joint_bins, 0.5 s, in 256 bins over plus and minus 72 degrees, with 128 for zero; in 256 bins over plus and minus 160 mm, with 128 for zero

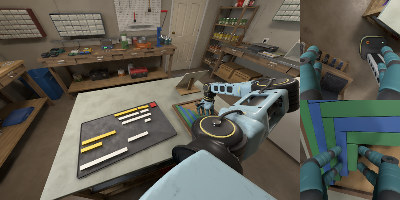R joints 70 113 -106 80 104 -71 -8, 134 -661 51, -19 12 -97, 84 -49 -22, 28, tips 19 -22 131, 19 22 131, -19 22 131, -19 -22 131. L joints 71 82 -47 108 -85 114 -64, 393 410 303, 0 0 -100, 0 -100 0, 112, tips 19 66 131, 19 -66 131, -19 -66 131, -19 66 131. Torso joints 729. Base. Head -47 42. Camera 109 -62 616, 50 -55 -67, -73 -68 0

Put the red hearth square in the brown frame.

127 127 142 136 123 120 138 116 128 119 128 128 138 128 128 138 128 128 119 128 128 128 128 128 128 128 128 255 128 128 128 128 128 128 128 128 128 128 128 128 128 128 128 128 128 128
